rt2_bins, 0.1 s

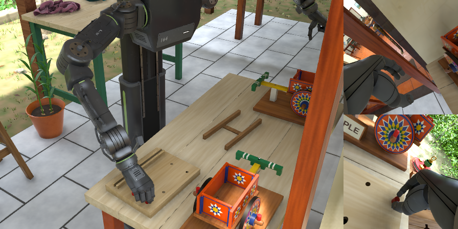R 541 -496 44, 0 10 -100, 100 -1 0, 5, tips 13 27 105, 13 53 106, 5 37 62, -8 34 55, -18 33 50. L 462 500 254, 0 0 -100, -90 -43 0, 42, tips 13 -12 104, 20 -66 105, 5 -66 105, -9 -34 55, -18 -33 50. Base. Camera 1219 -997 872, -63 56 -54, 67 75 0

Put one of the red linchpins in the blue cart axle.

0 128 128 128 128 128 128 255 128 130 128 129 127 128 128 128 128 128 128 128 128 128 128 128 128 128 128 128 128 122 128 128 128 128 128 128 128 128 128 128 128 128 128 128 128 128 128 128
